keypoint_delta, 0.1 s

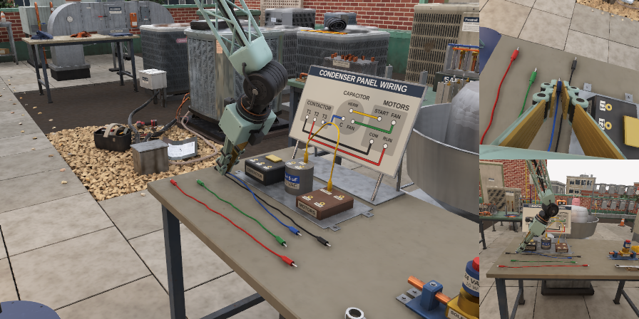R -46 478 1171, -32 83 46, 77 -5 63, 10. Base. Camera 535, 0 36 93, 100 1 0

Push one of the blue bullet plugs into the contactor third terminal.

R500478516521518476502518466 B500500500
